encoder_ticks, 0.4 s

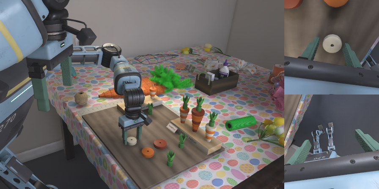R joints 158 43 -81 104 -51 115 -109, 378 -210 454, 0 0 -100, 0 -100 0, 110. L joints 114 42 -102 105 83 -76 16, 490 198 33, -1 0 -100, -75 -66 1, 59. Torso joints 376. Base. Camera 610 -663 704, -9 88 -46, 99 12 5
3849,2541,1122,3226,1473,3356,813,110,3349,2528,887,3243,2989,1181,2225,59,376,0,0,2048

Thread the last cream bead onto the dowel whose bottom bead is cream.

3849,2541,1122,3226,1473,3356,813,110,3344,2525,886,3240,2984,1186,2225,59,376,0,0,2048
